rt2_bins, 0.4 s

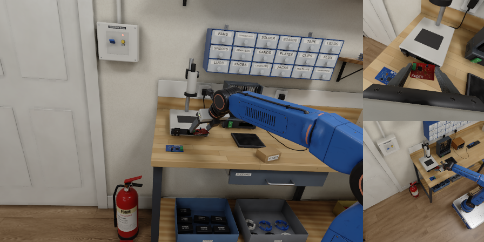R 530 -648 74, 21 -62 -76, -95 -32 0, 79. Camera 710 260 508, -9 -91 -40, -99 6 8

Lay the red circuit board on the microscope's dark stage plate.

0 134 66 142 128 129 175 128
